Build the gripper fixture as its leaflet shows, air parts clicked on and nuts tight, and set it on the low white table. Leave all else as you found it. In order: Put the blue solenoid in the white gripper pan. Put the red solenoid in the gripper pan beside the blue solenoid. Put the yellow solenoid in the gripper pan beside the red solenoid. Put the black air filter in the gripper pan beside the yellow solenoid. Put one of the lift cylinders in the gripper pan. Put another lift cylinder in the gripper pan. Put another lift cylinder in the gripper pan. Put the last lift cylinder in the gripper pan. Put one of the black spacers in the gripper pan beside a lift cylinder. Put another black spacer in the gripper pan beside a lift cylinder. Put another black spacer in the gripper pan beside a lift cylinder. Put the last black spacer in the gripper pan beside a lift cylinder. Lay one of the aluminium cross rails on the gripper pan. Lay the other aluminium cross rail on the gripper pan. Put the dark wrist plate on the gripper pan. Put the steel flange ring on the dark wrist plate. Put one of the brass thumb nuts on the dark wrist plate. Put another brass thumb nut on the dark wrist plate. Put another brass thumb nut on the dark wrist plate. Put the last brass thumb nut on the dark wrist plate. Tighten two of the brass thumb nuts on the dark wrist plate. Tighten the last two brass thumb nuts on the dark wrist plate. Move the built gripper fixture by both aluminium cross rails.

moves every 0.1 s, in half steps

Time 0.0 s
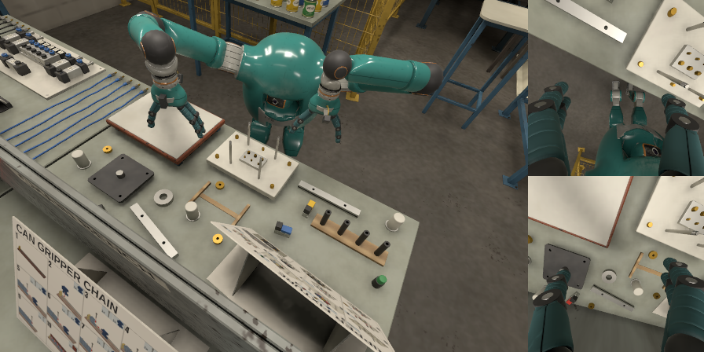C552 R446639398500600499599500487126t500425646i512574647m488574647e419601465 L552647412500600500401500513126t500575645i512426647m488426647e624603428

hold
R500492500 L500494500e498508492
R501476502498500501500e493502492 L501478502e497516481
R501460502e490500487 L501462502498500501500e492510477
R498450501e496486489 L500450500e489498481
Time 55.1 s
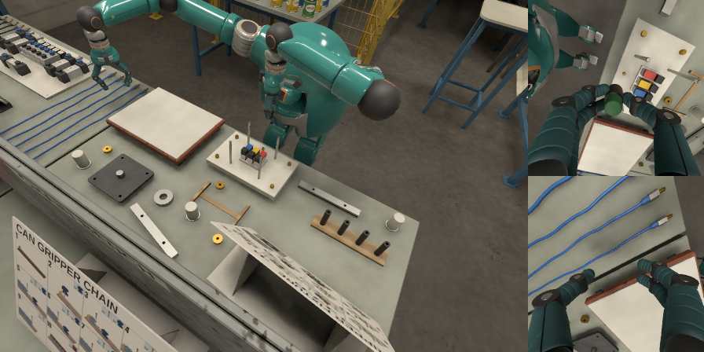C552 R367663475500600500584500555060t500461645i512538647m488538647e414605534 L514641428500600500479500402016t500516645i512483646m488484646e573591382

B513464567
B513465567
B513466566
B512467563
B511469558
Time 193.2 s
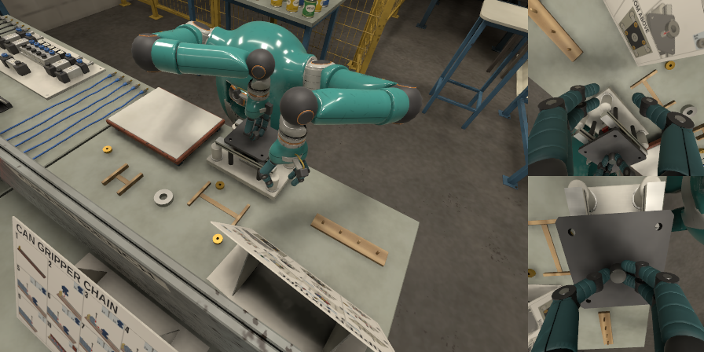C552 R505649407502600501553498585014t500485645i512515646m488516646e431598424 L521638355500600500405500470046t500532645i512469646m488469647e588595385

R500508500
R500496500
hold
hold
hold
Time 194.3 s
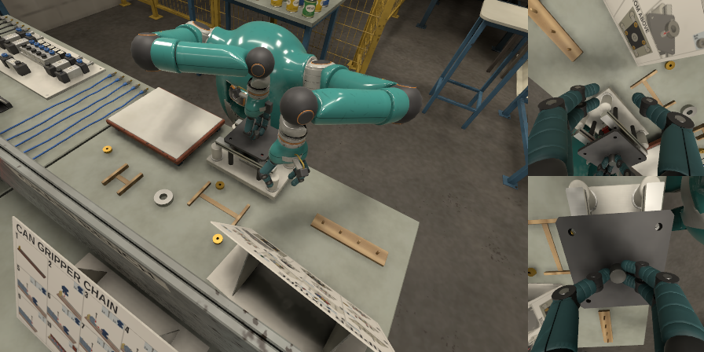C552 R505647407503600501553498585013t500485645i512515646m488516646e431597424 L521638355500600500405500470046t500532645i512469646m488469647e588595385

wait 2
R499498503
R499500507
R499504507
R499506503
R500508500
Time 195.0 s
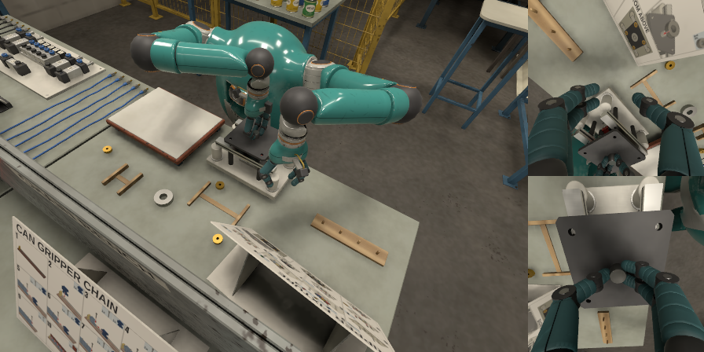C552 R505648408503600501553498585013t500485645i512515646m488516646e430598424 L521638355500600500405500470046t500532645i512469646m488469647e588595385

R500508500
R500506500
R500506500
R500508500
R500508500
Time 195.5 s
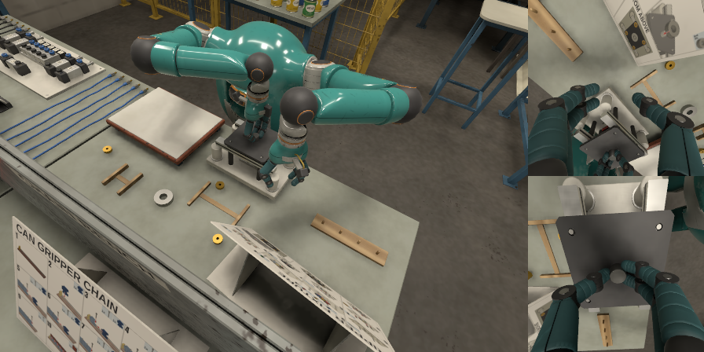C552 R505651408503600501553498585013t500485645i512515646m488516646e430599424 L521638355500600500405500470046t500532645i512469646m488469647e588595385

R501506502502500499500
R501508502
R501506502
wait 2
R501500502t500511495i500491497m500490496
Rt500501500i500499500m500499500
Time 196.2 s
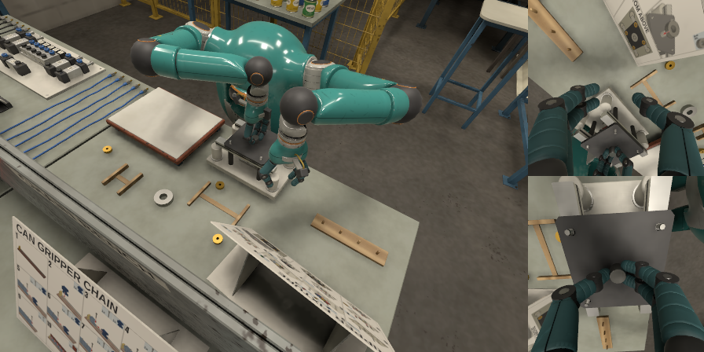C552 R505653408504600501553497585015t500484645i512515646m488516646e430601423 L521638355500600500405500470046t500532645i512469646m488469647e588595385

Rt500499500i500502500m500502500
Rt500498500i500503500m500503500
Rt500497500i500504500m500504500
Rt500492500i500508500m500508500
Rt500481500i500516500m500516500
Rt500470499i500523500m500522500
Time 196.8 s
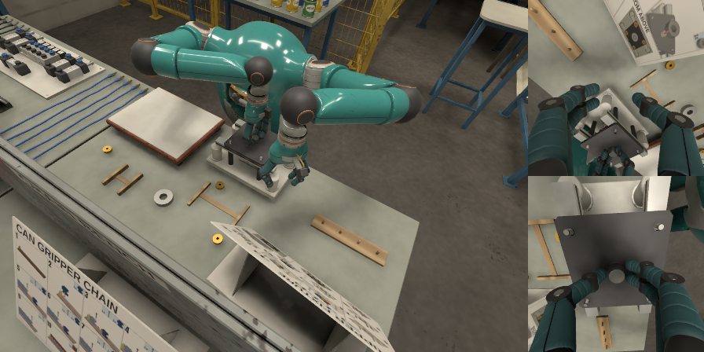C552 R505653408504600501553497585032t500475645i512524646m488524647e430601423 L521638355500600500405500470046t500532645i512469646m488469647e588595385

Rt500466498i500522500m500522500
Rt500472497
Rt500493500i500508500
Rt500506502
R499490498t500510502
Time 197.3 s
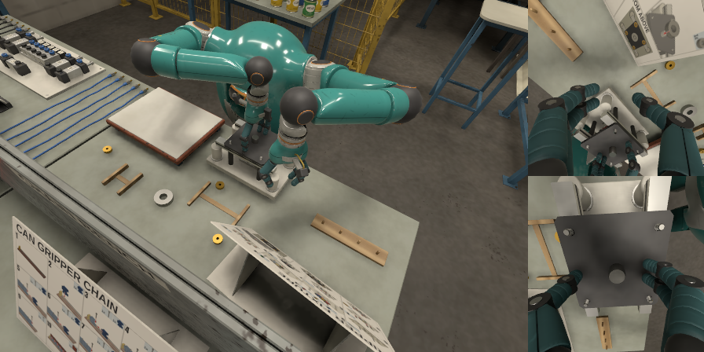C552 R505653408504600502553497585083t500446644i512545647m488546647e430601423 L521638355500600500405500470046t500532645i512469646m488469647e588595385

R499474498500502500500t500507501
R494452497498510501500
R484434493498518501500
R459442479500526500500
R426470461501532502500
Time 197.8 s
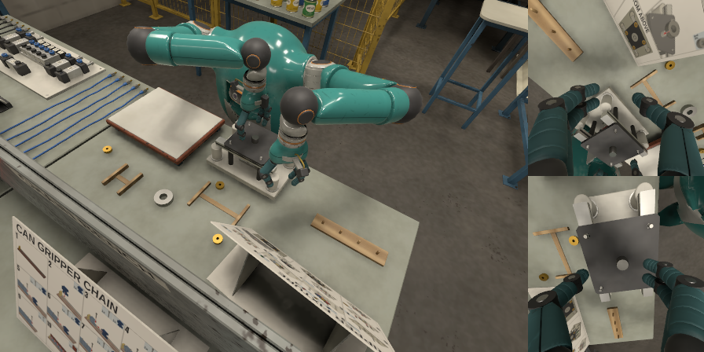C552 R500641405503600500563497578076t500452645i512546647m488546647e427594426 L521637355500600500405500470046t500532645i512469646m488469647e588595385

R404504450501534502500
R397528447500536500500
R400542448498536501500
R400546448499536503500
R401544450501536502500
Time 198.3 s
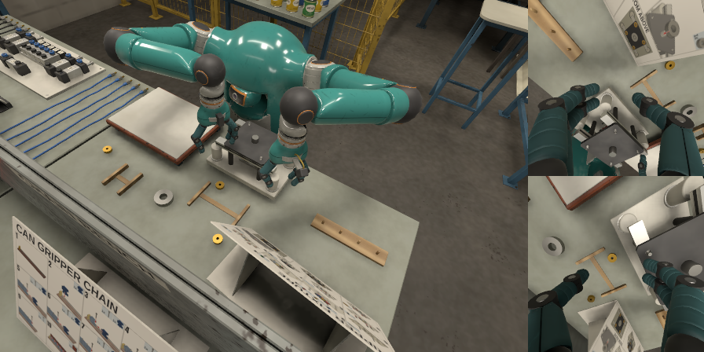C552 R473648391502600500585498552076t500452645i512546647m488546647e410600432 L521638355500600500405500470046t500532645i512469646m488469647e588595385

R401544450501536502500
R402546447499536503500
R402546447498536501500
R407546451498534501500
R413550454499532503500
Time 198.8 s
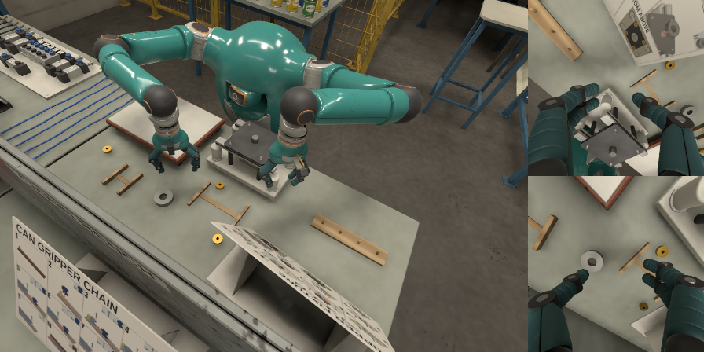C552 R446661376502600500598498520076t500452645i512546647m488546647e399608436 L521638355500600500405500470046t500532645i512469646m488469647e588595385

R430556464501528502500
R450558473500524500500
R470554482498520501500
R484548493499514503500
R495534498498508501500
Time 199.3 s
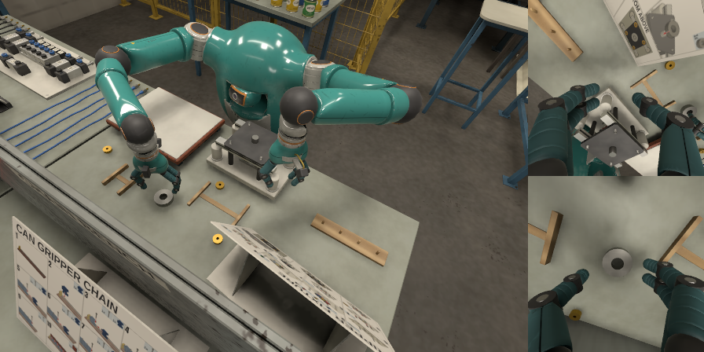C552 R433676370501600501600500499076t500452645i512546647m488546647e397615436 L521638355500600500405500470046t500532645i512469646m488469647e588595385

R499520498
R500510500
hold
hold
hold
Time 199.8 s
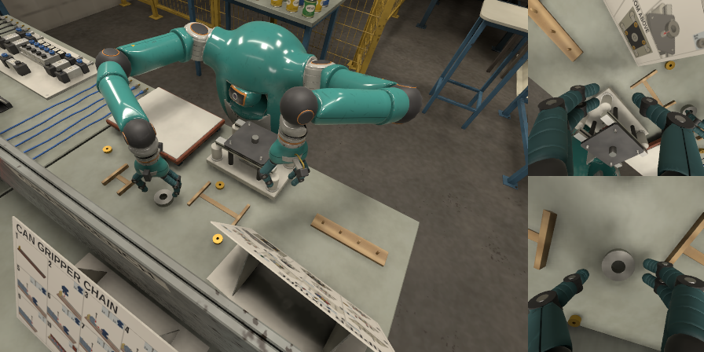C552 R433679370501600500600499498076t500452645i512546647m488546647e397617436 L521638355500600500405500470046t500532645i512469646m488469647e588595385

R501506497501510502500t500504500i500495500m500495500
R503512496501522502500
R504518495500530500500
R503522498500534500500t500501500i500499500m500499500
R502528499500526500500t500505500i500496500m500496500
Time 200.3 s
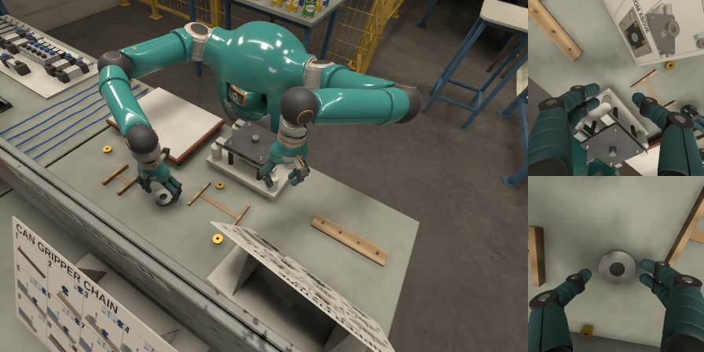C552 R434683369500600501597500474069t500456645i512541647m488542647e398619435 L521638355500600500405500470046t500532645i512469646m488469647e588595385

R502530499500512500500t500502500i500499500m500499500
R500524500500504500500t500504500i500496500m500496500
R500516500t500499500i500501500m500501500
hold
Rt500499500
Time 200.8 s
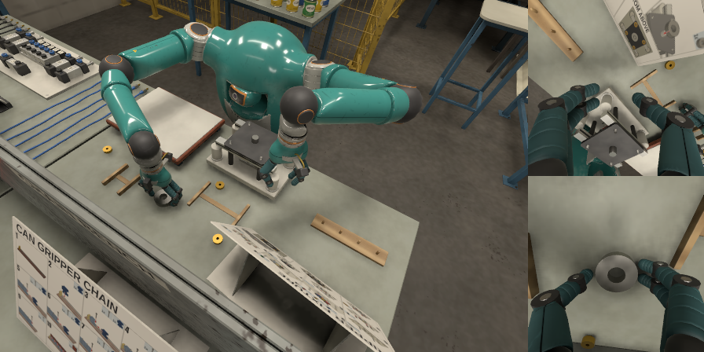C552 R434687369500600500596500471064t500458645i512539646m488539646e398621435 L521637355500600500405500470046t500532645i512469646m488469647e588595385

hold
Ri500503500m500502500
Rt500504500i500496500m500496500
Rt500512500i500488500m500488500
Rt500512500
Rt500501500i500499500m500499500
Rt500504499i500498500m500499500
Rt500512497i500493498m500493498
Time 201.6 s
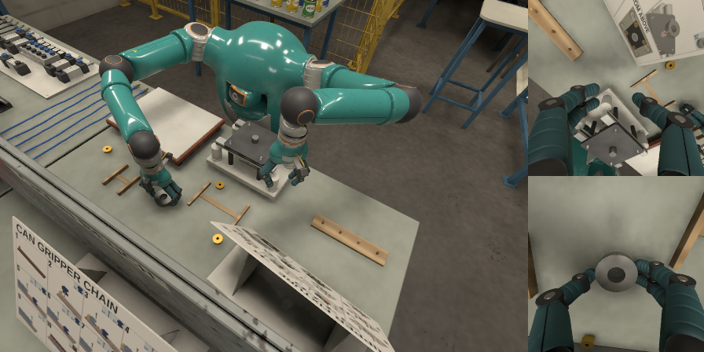C552 R434687369501600500596499471052t500465645i512534646m488534646e398621435 L521638355500600500405500470046t500532645i512469646m488469647e588595385

Rt500519495i500487497m500487497
Ri500486497
Rt500520495i500483497m500484497
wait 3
R498500501
R498490501499498503500
R498472501499494503500
R500446500501488502500
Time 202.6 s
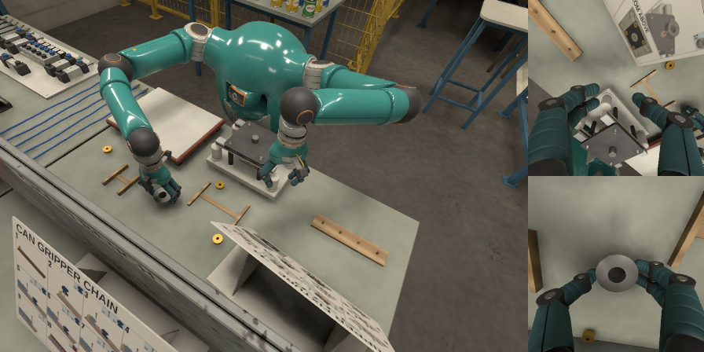C552 R434683369499600500597500474049t500467645i512533646m488533646e398620435 L521638355500600500405500470046t500532645i512469646m488469647e588595385

R504424503501480502500
R513406507500474500500
R528396514500470500500
R555404529500466500500
R580420545500462500500
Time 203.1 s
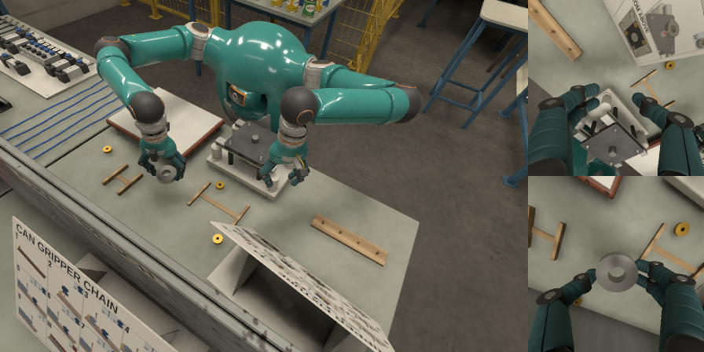C552 R443659374499600499600501502049t500467645i512533646m488533646e400608436 L521637355500600500405500470046t500532645i512469646m488469647e588595385

R598444553500462500500e526458493
R607462557503464501500e533470486
R611470560503464501500e539480480
R611470560502462499500e544478480
R611472560502462499500e552476478
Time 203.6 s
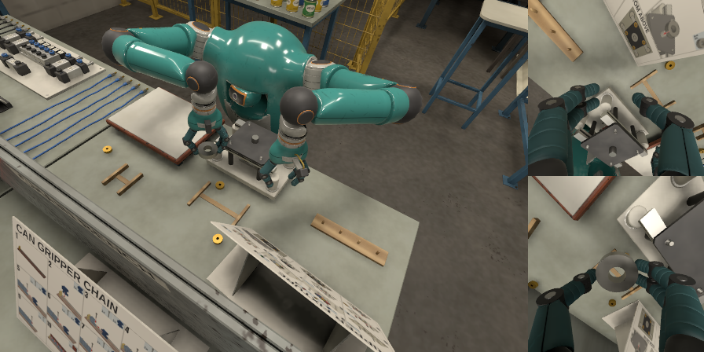C552 R473648390499600500593501537049t500467645i512533646m488533646e409600432 L521638355500600500405500470046t500532645i512469646m488469647e588595385

R611472560500464500500
R604472556500466500500
R595476552502468499500
R584484545502472499500
R570492536500476500500
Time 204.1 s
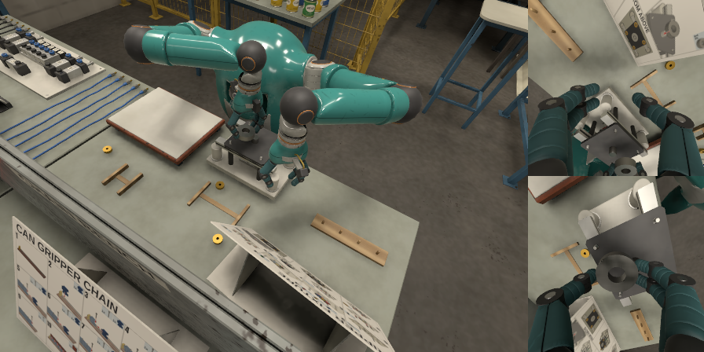C552 R499643405499600499577501563049t500467645i512533646m488533646e427594427 L521638355500600500405500470046t500532645i512469646m488469647e588595385

R549506526500482500500
R530518518501488497500
R516518507501494497500
R504512500
R500506500
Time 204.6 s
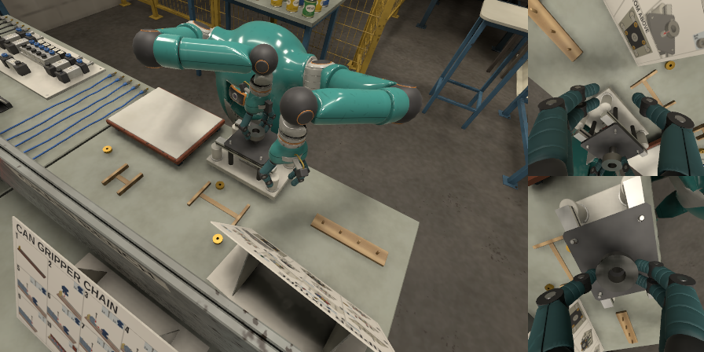C552 R505646408500600499572501569049t500467645i512533646m488533646e432595425 L521638355500600500405500470046t500532645i512469646m488469647e588595385

hold
hold
hold
R499500498502500499500
R499502498
R498504501502500499500
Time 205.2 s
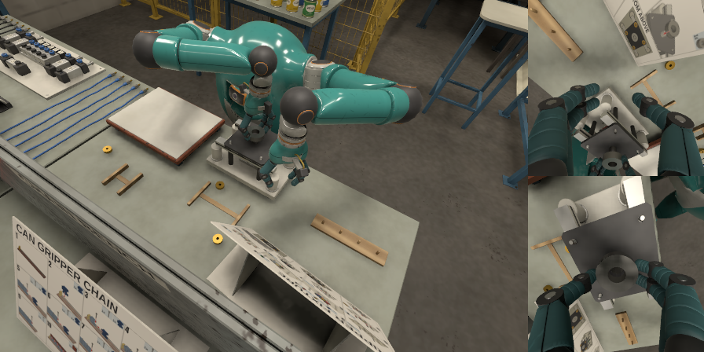C552 R505647408500600500572500569049t500467645i512533646m488533646e432596424 L521638355500600500405500470046t500532645i512469646m488469647e588595385

R500504500
hold
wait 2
R500500500
R500502500501500497500
R500506500
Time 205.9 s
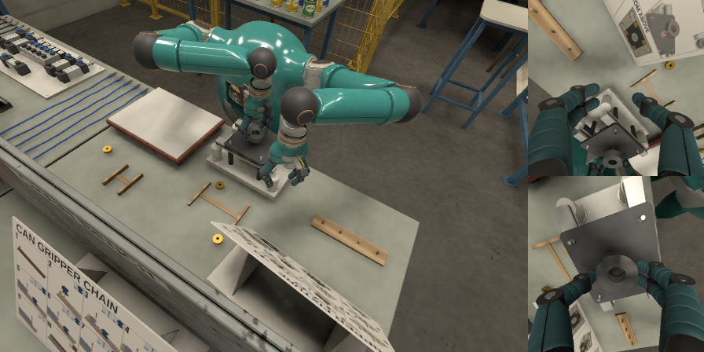C552 R505648408501600501572498569049t500467645i512533646m488533646e432597424 L521638355500600500405500470046t500532645i512469646m488469647e588595385

R500508500
R500510500
R500508500
R500508500
R500508500
